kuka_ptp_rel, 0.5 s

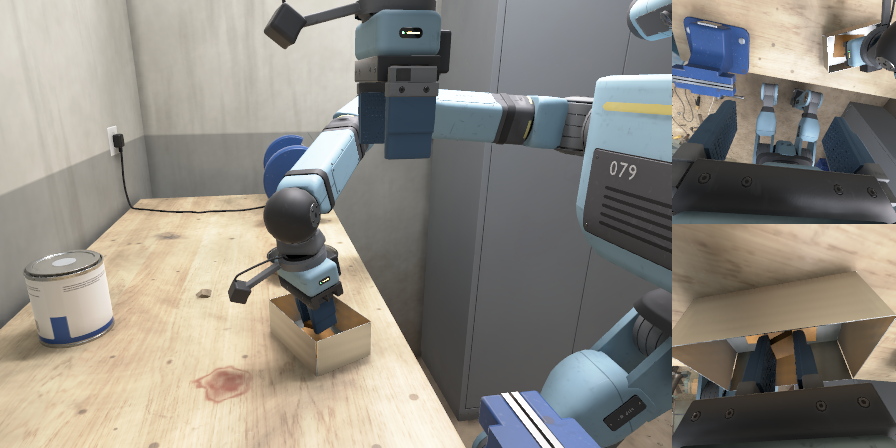R joints 96 13 -111 77 108 -83 34, 625 -55 42, -20 -11 -97, 44 -90 0, 22. L joints 110 31 -87 95 108 -101 66, 573 132 332, 0 0 -100, 0 -100 0, 94. Torso joints 280. Camera 689 542 380, -15 -94 -30, -99 15 -1

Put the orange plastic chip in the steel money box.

R: PTP_REL {A1 -1.66, A2 -0.62, A3 -0.28, A4 -0.94, A5 -1.07, A6 0.94, A7 -0.04}
R: GRIP(0.0)
L: PTP_REL {A1 -0.05, A2 -0.05, A3 -0.02, A4 -0.10, A5 -0.04, A6 0.01, A7 -0.07}
